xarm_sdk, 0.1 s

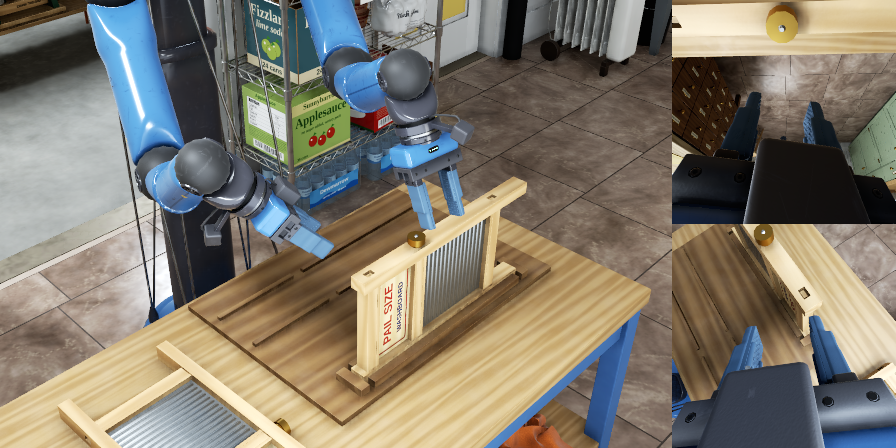R 644 -202 295, 23 67 -70, 95 -32 0, 50. L 733 -26 307, 39 4 -92, 10 99 8, 46. Base. Camera 1513 -850 1055, -65 51 -56, 63 78 -1
right.set_servo_cartesian([643.5, -201.6, 294.5, 179.9, -45.4, 71.4])
right.set_gripper_position(448)
left.set_servo_cartesian([732.8, -25.7, 307.3, 175.2, 22.3, 172.7])
left.set_gripper_position(415)
base.move(0.0, 0.0, 0.0)

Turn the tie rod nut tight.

finish()
